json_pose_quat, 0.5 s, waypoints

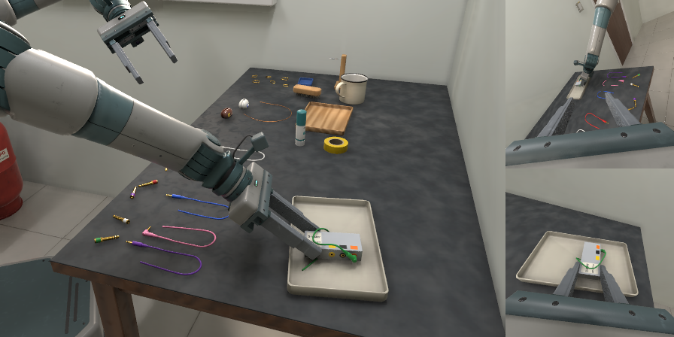R 741 -564 28, 71 -30 -64, -39 -92 0, 47. L 529 -160 247, 29 -85 -44, -90 -9 -43, 76. Camera 460 -1113 532, 25 83 -50, 96 -29 0
{"right": {"position": [0.741, -0.564, 0.028], "rotation": [0.086, 0.886, -0.180, 0.418], "gripper": 0.047}, "left": {"position": [0.529, -0.160, 0.247], "rotation": [0.192, 0.546, -0.648, 0.496], "gripper": 0.076}}

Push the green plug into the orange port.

{"right": {"position": [0.740, -0.565, 0.023], "rotation": [0.085, 0.888, -0.181, 0.414], "gripper": 0.059}, "left": {"position": [0.530, -0.160, 0.247]}}
